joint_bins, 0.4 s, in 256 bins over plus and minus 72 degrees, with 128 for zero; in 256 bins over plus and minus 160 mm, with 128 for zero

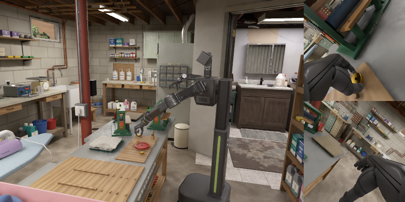R joints 86 82 -81 90 105 -50 -16, 544 -436 301, 14 13 -98, 93 32 17, 80, tips 13 -7 104, 17 86 105, 3 85 105, -11 86 102, -23 85 87. L joints 58 73 -94 96 32 -36 73, 493 422 26, 0 0 -100, -97 -25 0, 14, tips 13 -20 104, 13 -55 105, 5 -37 61, -8 -34 54, -18 -33 49. Torso joints 771. Base. Camera -395 1860 667, 46 -86 -20, -88 -47 2

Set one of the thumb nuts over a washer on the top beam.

128 128 128 128 128 128 128 255 128 128 128 128 128 128 128 128 128 128 128 128 128 128 128 131 132 129 133 133 125 123 0 128 127 128 128 128 128 128 128 125 128 128 127 128 128 127 128 128 128 128
